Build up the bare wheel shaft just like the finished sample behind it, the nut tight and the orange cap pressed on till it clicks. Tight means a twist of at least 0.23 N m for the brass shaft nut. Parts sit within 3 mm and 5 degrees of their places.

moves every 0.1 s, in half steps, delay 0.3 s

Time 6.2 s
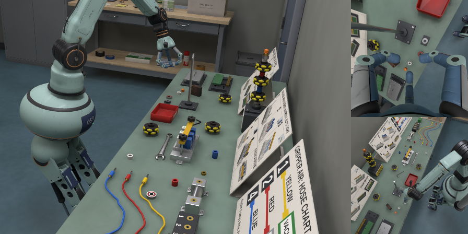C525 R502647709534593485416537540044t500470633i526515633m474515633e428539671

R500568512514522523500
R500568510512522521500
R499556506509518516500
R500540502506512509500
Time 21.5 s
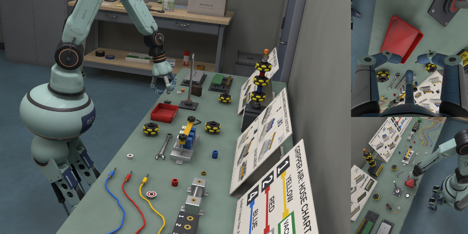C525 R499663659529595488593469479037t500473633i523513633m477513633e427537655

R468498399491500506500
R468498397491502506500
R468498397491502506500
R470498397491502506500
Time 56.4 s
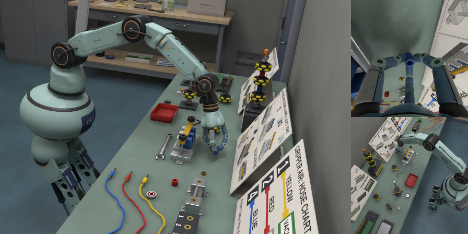C525 R551679570523595479569469435016t500482646i514508646m487507646e466582617

hold
hold
R499488514500498500500
R496474532500494500500
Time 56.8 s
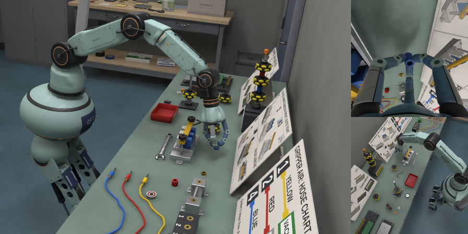C525 R551676570523595479569469435016t500483646i514508646m487507646e466580618

R492460553501490496500
R489450569503488494500
R486442577505486493500i490492494m510494494
R486442579507484493500t500511495i488491493m512493493
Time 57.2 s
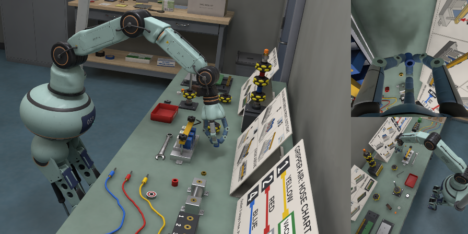C525 R551673573523595479570469436016t500483646i514508646m487507646e465577619

R487440583507484493500t500513494i486490492m513492493
R487442583507484493500m513492493
R484444585507484497500
R484444585504486501500
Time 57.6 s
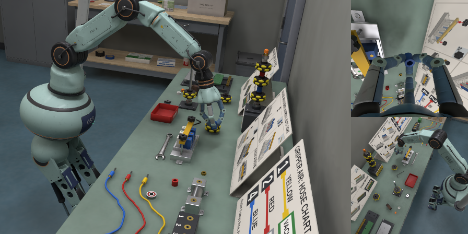C525 R548661590531594485575466443016t500483646i514508646m488507645e457562627

R486446585502486500500
R486446585502486502500
R484446585502484502500
R484448587502484502500
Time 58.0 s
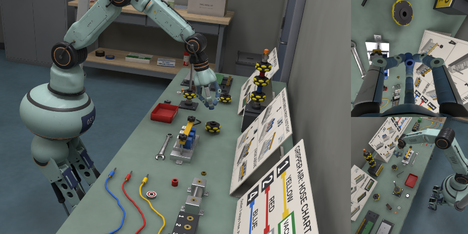C525 R545648608535593492580466451015t500483646i514508646m488507646e448551636

R484450589502486502500
R484452587502486500500
R484452587502484500500
R482452588502484502500
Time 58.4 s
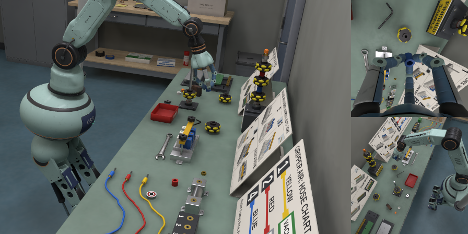C525 R541636628535594496585466460015t500483646i514508646m488507646e440544643

R481454590502486502500
R483456590502486502500m512491493
R483458590501486506500
R481460592500486510500
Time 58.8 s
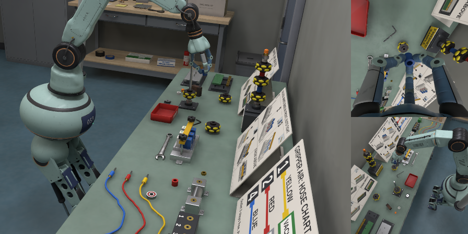C525 R538625647535594500590467470015t500483646i514508646m488507646e433540649

R481462594496486513500
R481468594494486513500
R481474592494486511500
R482482586494488511500t500514493i487490492
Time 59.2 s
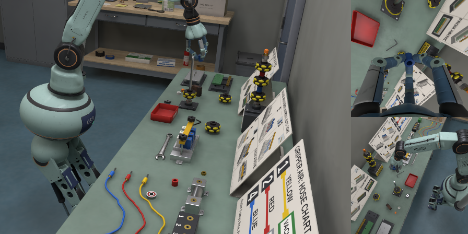C525 R533616667530595503593471479015t500483646i514508646m487506646e430538654

R486494567495490507500
R492504545497494504500
R496504522
R499502506500498500500
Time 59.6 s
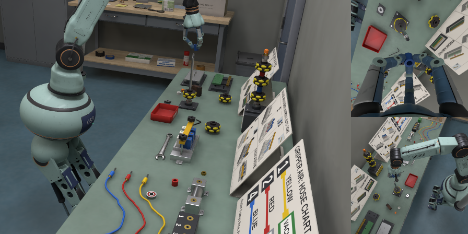C525 R529610687522598500597478490015t500483646i514508646m487506646e433540660

hold
hold
R502514498502500509500
R503528496506500513500
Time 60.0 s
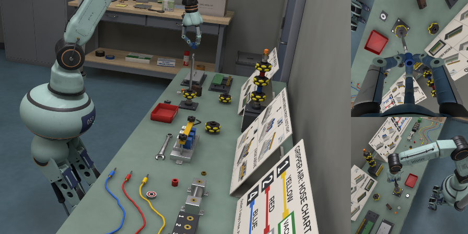C525 R527611693520598499598480494015t500483646i514508646m487506646e434541663

R505528497504500509500
R502520498
R498520500
R498524502
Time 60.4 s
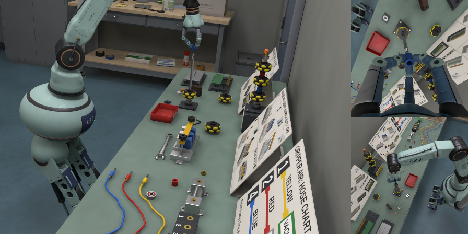C525 R527614693515599501599485494015t500483646i514508646m487506646e437542663

R498526502
R497526504
R500520502i488489492m511491493
R500514498
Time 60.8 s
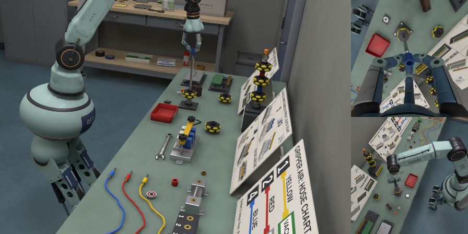C525 R528619693514599502599486494015t500483646i514508646m487506646e438543663

R503508492
R506508491
R505506497
R502504500
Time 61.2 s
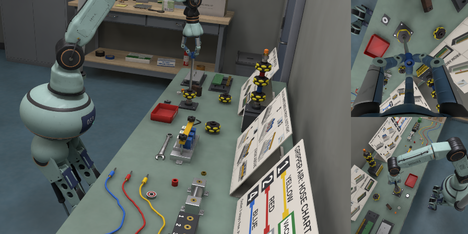C525 R527623693514599502599486494015t500483646i514508646m488506645e438543663

hold
hold
hold
R500510500497500493500
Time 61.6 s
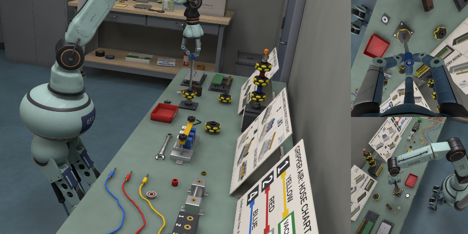C525 R528624693514599502599486494015t500482646i514506646m488506645e439544663

R498522500497502485500m510492494
R496536499498502477500
R494548499497500471500
R494554497494500466500
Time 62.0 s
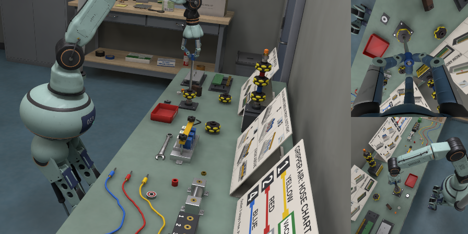C525 R528625693516599501599484494015t500482646i514506646m488506645e438543663

R494556499494500464500
R492560499496500465500i485490491m509490494
R494568499498500469500
R496576499497500481500
